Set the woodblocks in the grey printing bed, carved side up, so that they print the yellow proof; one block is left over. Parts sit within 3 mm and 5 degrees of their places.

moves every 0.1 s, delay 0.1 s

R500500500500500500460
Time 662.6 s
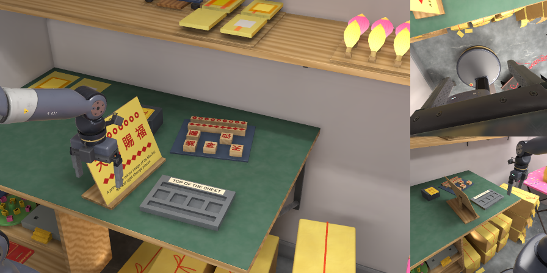C534 R430709512499600500593501463110e380612456

R500501500500507500460
R501503502500517500460
R502505503500526500462
R502507503500533500500
R502508504501537500500
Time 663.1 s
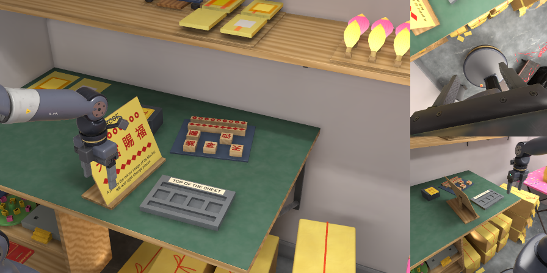C534 R431711513499600500573500432070e382612458

R502508504501538500500
R502507503500537500500
R502507504500537500500
R502507504500537500500
R502507504500537500500
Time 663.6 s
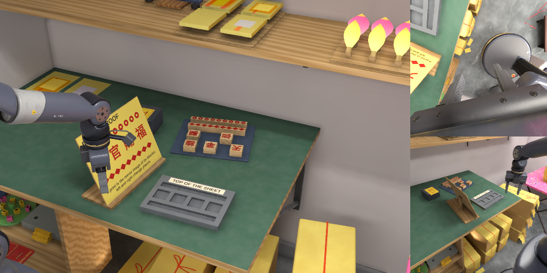C534 R432715516500600500518500402059e384613460

R502508504501538500500
R502508504501538500500
R502507503500538500500
R502507503500537500500
R502508504500538500500
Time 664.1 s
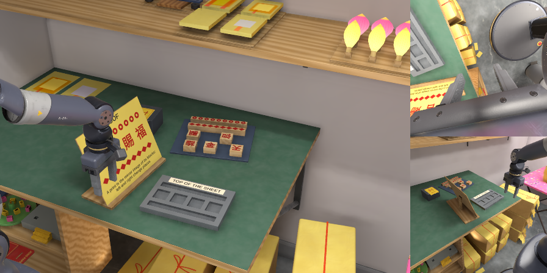C534 R433719518500600500450500413059e387614464

R501507504500538500500
R501507504500537499500
R502507503500537499500
R502507503501537500500
R502507504501537500500
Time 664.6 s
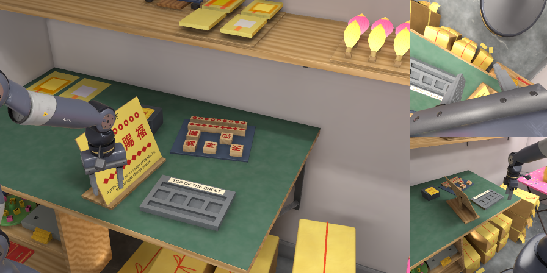C534 R433723520500600500406500467059e389615467

R502507503500533500500
R501505503500526500500
R501502501500516500500
R500501500500506500500
hold
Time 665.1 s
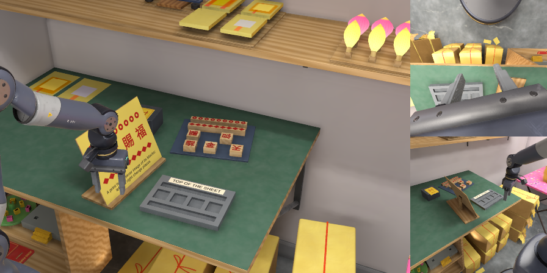C534 R434726522500600500401500514059e391616470

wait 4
R500499499
hold
hold
hold
B503498499
B511492498
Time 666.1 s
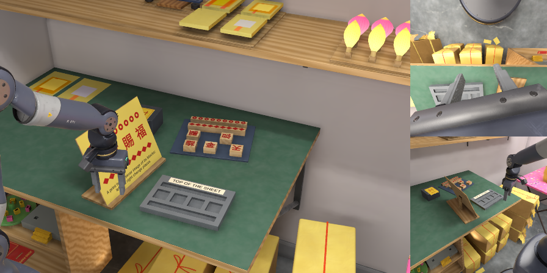C534 R434726521500600500401500514059e391616470

B523484497
B534476495
R503501501 B541471493
B547467492
B550465492
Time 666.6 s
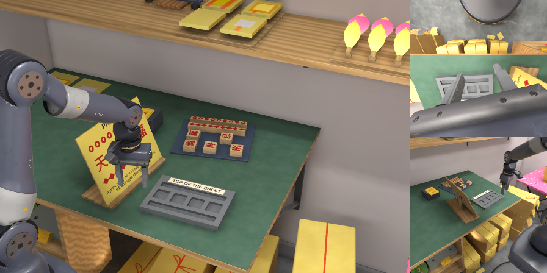C534 R452726531500600500401500516059e406616479

B550465492
B545467492
B540471493
B533477495
B524484496
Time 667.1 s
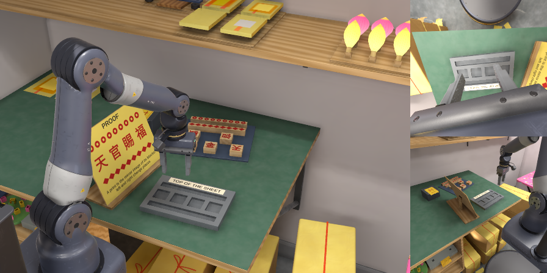C534 R481726544500600500402500519059e434616494

B512492498
hold
hold
hold
hold
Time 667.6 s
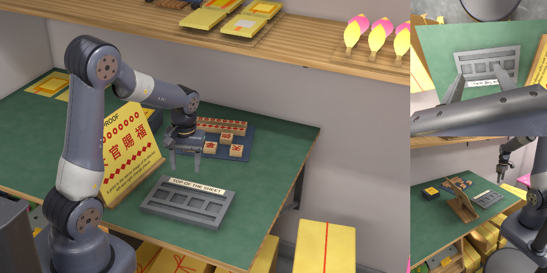C534 R486726547500600500402500519059e440616498

hold
hold
R506505513502500500500
R513510527505500499500
R518514538507500499500
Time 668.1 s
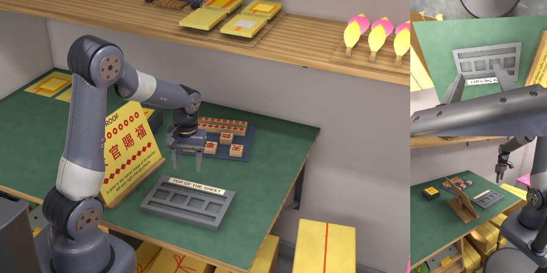C534 R488727551500600502402500519059e442616499

R520516544508500498500
R522517547508500498500
R522517548508500498500
R522517547509500499500
R522517547509500498500
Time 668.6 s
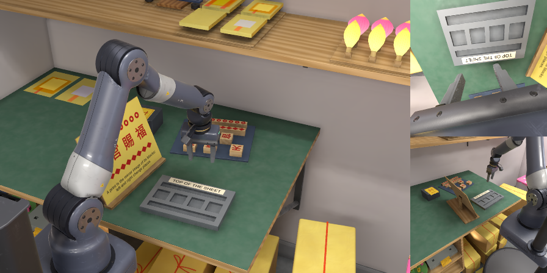C534 R499736575503599515402500519059e453625514

R522516546509500498500
R521516547509500498500
R522516546509500498500
R522516547509500498500
R522516547509500498500
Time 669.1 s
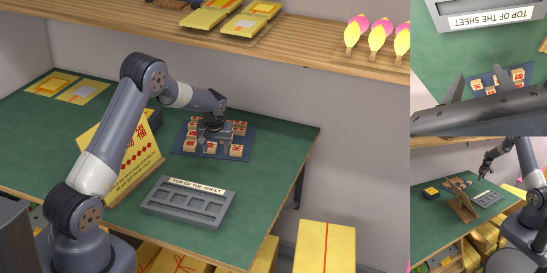C534 R511746600506595530402500519059e463639528

R521515547508500498500
R521515546508500498500
R521515546509501498500
R522515546509501498500
R521514545509500498500
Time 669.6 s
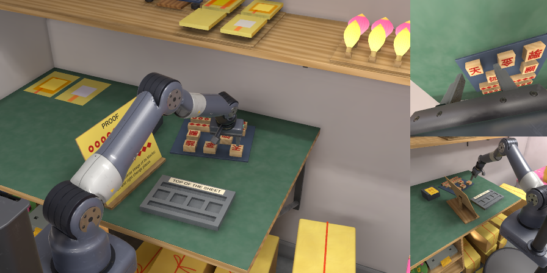C534 R523755626509590543402500520059e471659540

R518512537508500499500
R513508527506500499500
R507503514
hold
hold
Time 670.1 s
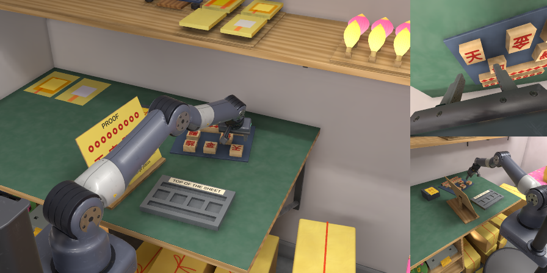C534 R530760641510585552402500519059e476680547

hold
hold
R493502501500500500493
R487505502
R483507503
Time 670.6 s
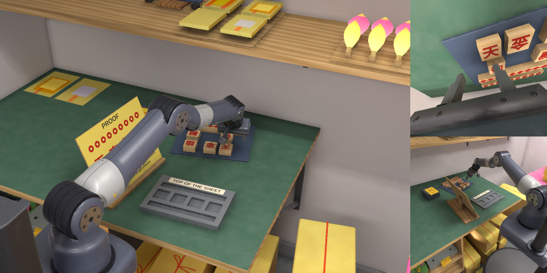C534 R527761641510585552402500519052e474679548

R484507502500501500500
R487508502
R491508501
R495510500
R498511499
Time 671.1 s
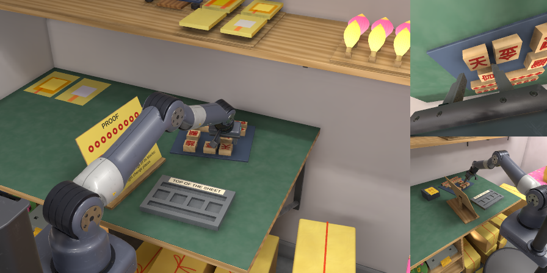C534 R521766643511585552402500520052e472678550

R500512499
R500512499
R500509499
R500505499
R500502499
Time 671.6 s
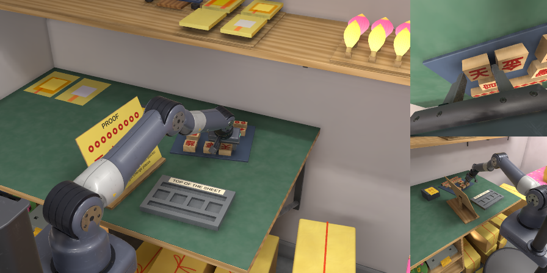C534 R521772643511585552402500520052e472682551

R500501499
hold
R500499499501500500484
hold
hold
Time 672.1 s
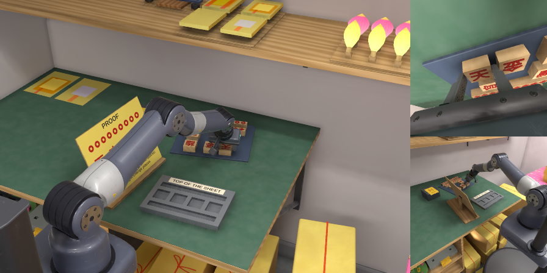C534 R521772643510585552402500520046e473682551

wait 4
R499499499
hold
hold
hold
R499490499
R499480499
R499470496500496499500
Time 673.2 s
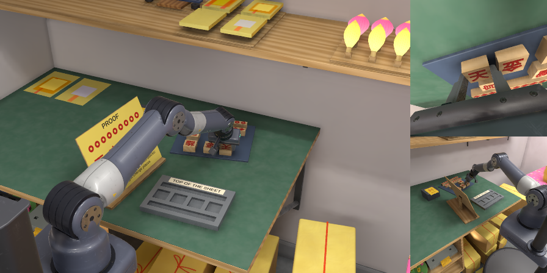C534 R521770643511585552402500520045e472679550

R497467491499490500500
R495473484499481500500
R493483477500473500500
R492491473500470501500
R492494471500469501500
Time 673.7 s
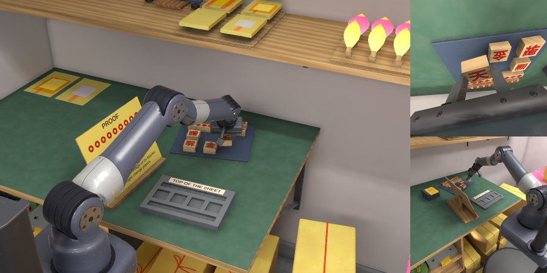C534 R519758636497585553400501494045e474670545

R492496470500469500500
R491498469500469500500
R492499469499469500500
R493501469499470500500
R492501468500469500500
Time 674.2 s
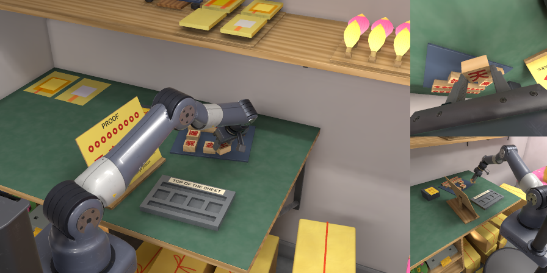C534 R515756620469585543420500440045e480670539

R492501467500469500500
R493501468499470500500
R494501468499470500500
R494501467500469500500
R494502467500469500500
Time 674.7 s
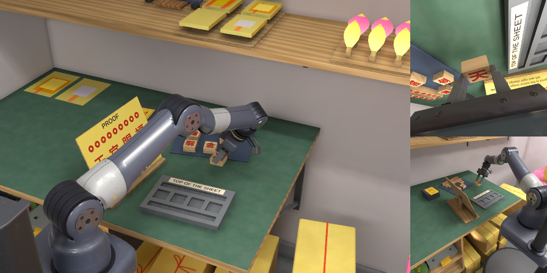C534 R511757603451585519465500406045e484674538

R495501468499470500500
R495501467499469500500
R496501467499469500500
R496501468500469500500
R497501467500469500500
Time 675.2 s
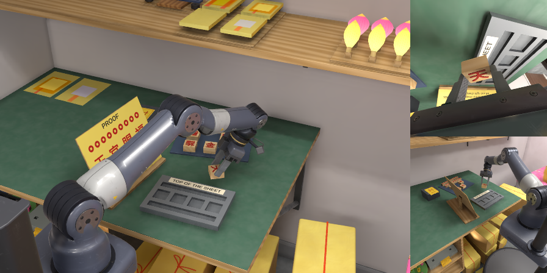C534 R509758586448585489522500402045e484674538

R497500468500470500500
R497500468499469500500
R498500469499469500500
R499501469500469500500
R499501471500471500500
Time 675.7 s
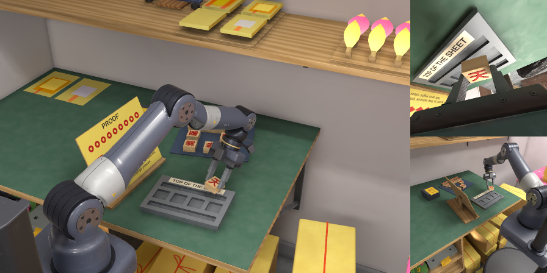C534 R507759568463585462572501431045e479665538

R499500475500475500500
R499499482500481500500
R500499490500490499500
hold
R500499499500500500500
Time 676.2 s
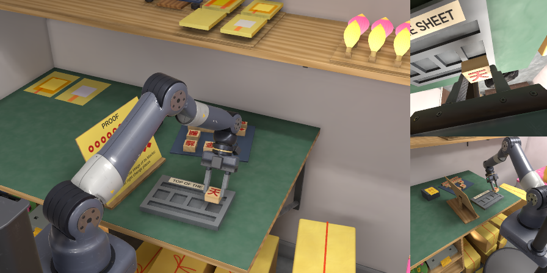C534 R507759557480585451593500464045e474657537

hold
R499501499
R499506499
R499512500
R499515500
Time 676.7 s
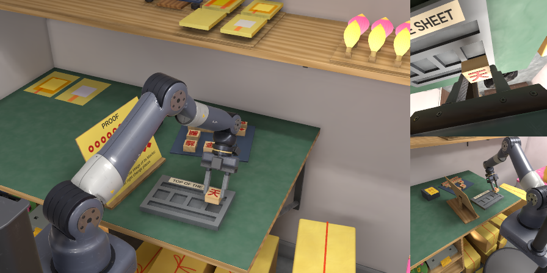C534 R507760557480585451593500464045e475658537

R499515499
R499512499
R500509500
R500507500
R499506499
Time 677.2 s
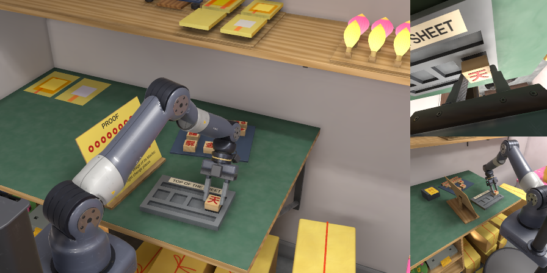C534 R507768558480585451593500464045e476662539

R499505499
R499505499
hold
R500501499
hold
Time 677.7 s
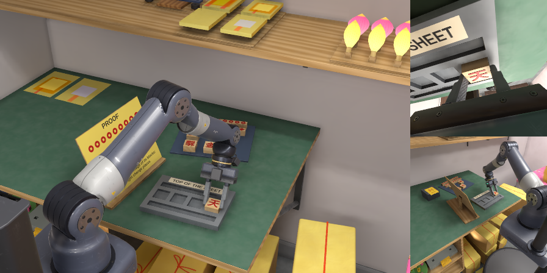C534 R507771558480585451593500464045e477664539

hold
R499500499500500500510
R499500499500500500507
hold
hold
R500493500
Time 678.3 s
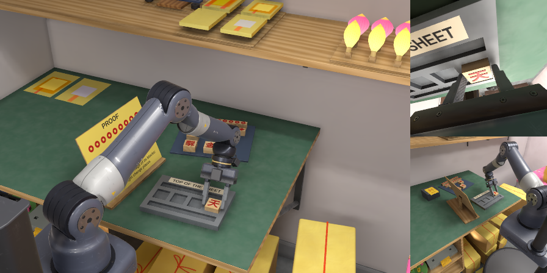C534 R507771557480585450593501464052e477664539

R500483500
R498474503500504500500
R496469509499512500500
R494472518499520500507
R491483527499525501500
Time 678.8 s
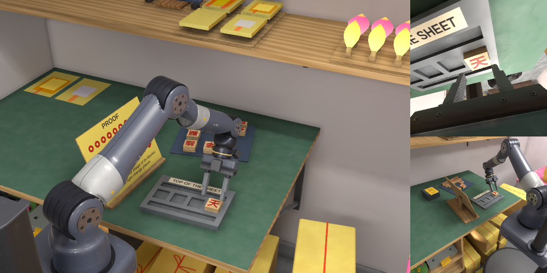C534 R506761560476584452590500456052e475660538

R489491533498529502500
R489497536498530502500
R490499536499530502500
R491500536500530502500
R494499537500531502500
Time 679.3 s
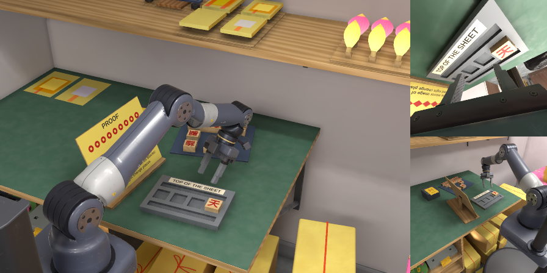C534 R500756580451582470551500414059e479671541

R496499538500530502500
R497500539500530502500
R499500539500531502500
R501500539501531502500
R503500538501530502500
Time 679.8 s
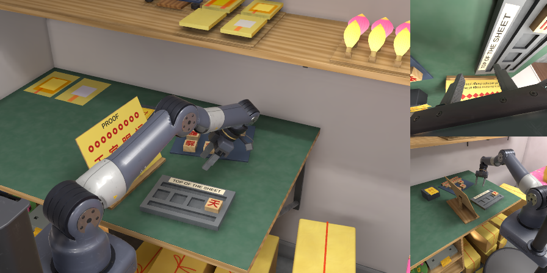C534 R499756599440580498503499400059e481677542

R504499539501531502500
R505499540502531502500
R507500539502530502500
R509501538502530502500
R511501537502530501500
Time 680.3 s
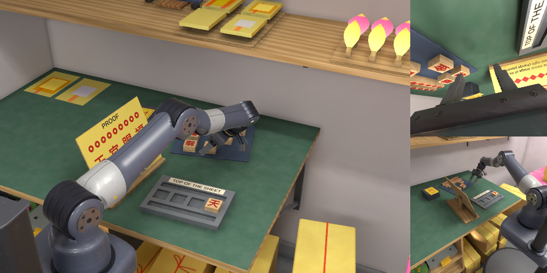C534 R502756622446577535445499417059e481679543

R513501536502530501500
R514501535503530501500
R516502536503531500500
R517502534502530499500
R518503534502531500500
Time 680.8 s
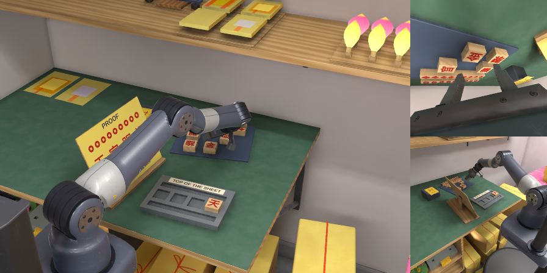C534 R509757640469574559411499454059e478679545

R519503532503530500500
R520503531503530499500
R519502527502527498500
R516502522502523498500
R511501513502515499500
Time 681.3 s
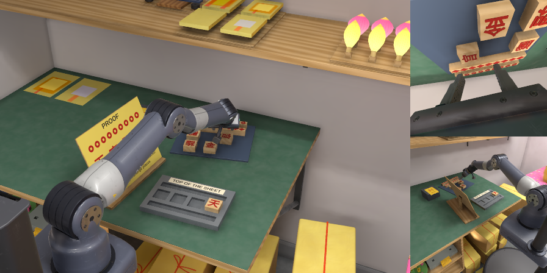C534 R520759659507572569401499511059e471687553

R504500506
hold
hold
hold
R500499499
R501503499500501499500
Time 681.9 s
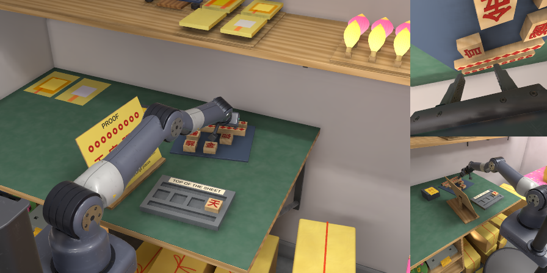C534 R522759661514571569402500520059e471689553

R501511498
R501518499
R501519499
R500518499
R499514499
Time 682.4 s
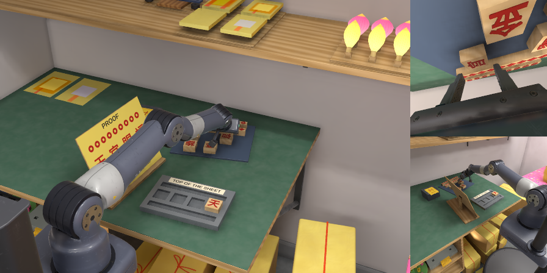C534 R522767661515571569402500521059e471694554

R499512499
R500507499
R500504499
hold
hold
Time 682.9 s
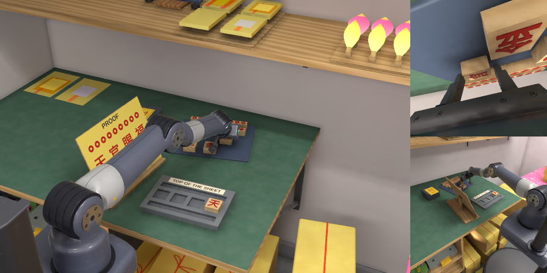C534 R522772661515571569402500521059e471699554

R500499499500500500477
hold
hold
hold
hold
